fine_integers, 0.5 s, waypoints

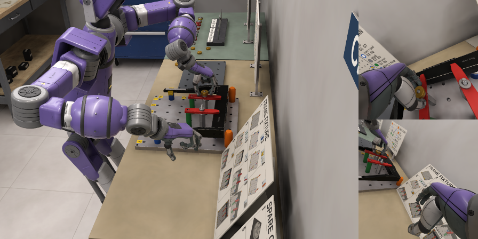R 392 -380 164, 14 10 -98, 80 57 17, 62, tips 15 8 124, 23 85 125, 6 85 126, -10 41 66. L 414 93 105, 0 -1 -100, -95 -31 0, 35, tips 15 -22 124, 24 -72 126, 6 -72 125, -10 -40 66. Base. Camera 557 -1336 924, -15 82 -55, 99 14 -6
39240,-38007,16428,14025,27101,2344,6185,1489,848,12441,2334,8536,12546,638,8529,12585,-1016,4062,6612,41386,9294,10531,25368,-18403,127,3466,1532,-2205,12435,2399,-7171,12552,642,-7171,12499,-994,-4044,6615,0,0,0

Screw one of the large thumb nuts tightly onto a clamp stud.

39243,-37999,16388,14026,27107,2362,6153,1494,826,12447,2335,8518,12545,641,8512,12583,-1015,4062,6621,41297,9246,10430,29739,-10157,31,3514,1520,-2217,12435,2404,-7221,12549,571,-7177,12553,-998,-4097,6570,-20,-3,0
